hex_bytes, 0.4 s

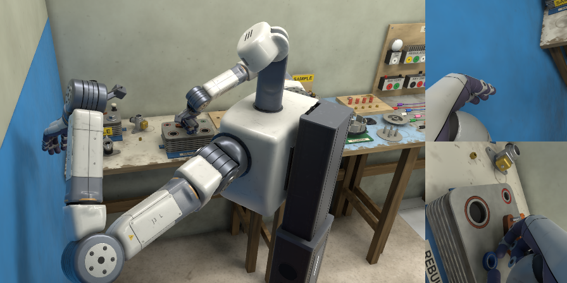R -59 799 1391, 29 94 17, -70 9 71, 7, tips 17 31 107, 18 62 108, 7 44 65, -10 42 57, -22 41 52. L -320 539 807, 0 100 0, 79 0 -61, 96, tips 15 12 123, 21 -106 124, 4 -106 125, -13 -107 122, -28 -104 102. Base. Camera 879, 2 52 86, 100 -3 0

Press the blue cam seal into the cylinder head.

8038017C6800800800FFF800800800800800800800800800800800800800800800800800800800800800000800800800800800800800800800800800800800800800800800800
